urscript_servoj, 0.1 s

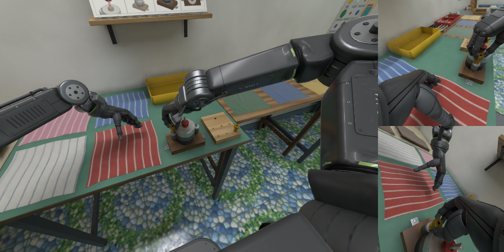R joints 125 43 -124 122 -104 45 -124, 484 -96 110, -1 0 -100, 86 50 -1, 14, tips 12 26 104, 20 53 105, 5 52 105, -8 33 50, -18 33 45. L joints 90 34 -90 81 114 -64 15, 536 50 85, -52 -23 -83, -72 63 28, 81, tips 13 10 103, 18 -89 104, 3 -90 105, -11 -90 102, -24 -88 86. Torso joints 594. Base. Head -20 45. Camera 130 -28 466, 66 -24 -71, -34 -94 0
servoj([2.1783, 0.7542, -2.1644, 2.1287, -1.8196, 0.7776, -2.1666]) # right
rq_move(210) # right
set_thumb([0.012, 0.026, 0.104]) # right
set_index([0.020, 0.053, 0.105]) # right
set_middle([0.005, 0.052, 0.105]) # right
set_ring([-0.008, 0.033, 0.050]) # right
set_little([-0.018, 0.033, 0.045]) # right
servoj([1.5657, 0.5896, -1.5666, 1.4184, 1.9812, -1.1241, 0.2601]) # left
rq_move(0) # left
set_thumb([0.013, 0.010, 0.103]) # left
set_index([0.018, -0.089, 0.104]) # left
set_middle([0.003, -0.090, 0.105]) # left
set_ring([-0.011, -0.090, 0.102]) # left
set_little([-0.024, -0.088, 0.086]) # left
set_torso([0.594])
set_base([0.000, 0.000, 0.0000])
set_head([-0.3499, 0.7844])

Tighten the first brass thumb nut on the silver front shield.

servoj([2.1831, 0.6648, -2.1447, 2.1625, -1.9504, 0.9997, -1.6890]) # right
rq_move(254) # right
set_thumb([0.016, 0.044, 0.098]) # right
set_index([0.018, 0.044, 0.102]) # right
set_middle([0.005, 0.046, 0.102]) # right
set_ring([-0.008, 0.035, 0.048]) # right
set_little([-0.018, 0.033, 0.044]) # right
set_head([-0.3488, 0.7830])
